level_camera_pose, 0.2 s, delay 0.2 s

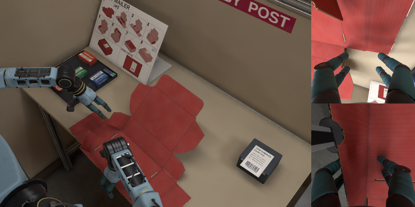R -141 1097 558, -6 100 -5, 73 8 67, 67, tips 19 -43 131, 19 40 132, -19 54 130, -19 -43 131. L -231 1037 868, 45 89 5, -65 29 71, 65, tips 19 41 131, 19 -40 131, -19 -40 132, -19 40 131. Base. Camera 1919, 0 76 65, 100 0 0
R465774389494600495573508567067t500500500i500500500m500500500r500500500 L442759467545589505435529571065t500500500i500500500m500500500r500500500 B500500500

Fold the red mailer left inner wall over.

R459775385493599493573510567082t500493500i500510500m500494500r500494500 L450771479550585515435526571064i500499500r500501500
